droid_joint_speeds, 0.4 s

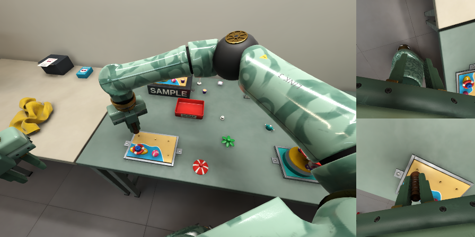R joints 105 4 -107 76 123 -88 88, 526 20 72, 0 1 -100, 16 -99 -1, 14. L joints 124 63 -117 123 123 -94 117, 427 286 132, -1 0 -100, 53 -85 0, 33. Torso joints 246. Base. Head -20 50. Camera 178 -26 496, 60 -22 -77, -34 -94 0

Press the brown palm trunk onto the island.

[-0.04, -0.02, -0.07, -0.04, -0.04, 0.10, -0.06, 1.00, -0.01, 0.00, 0.00, 0.00, -0.01, 0.01, 0.00, 0.70, 0.002, 0.000, 0.000, 0.000, 0.00, 0.00]
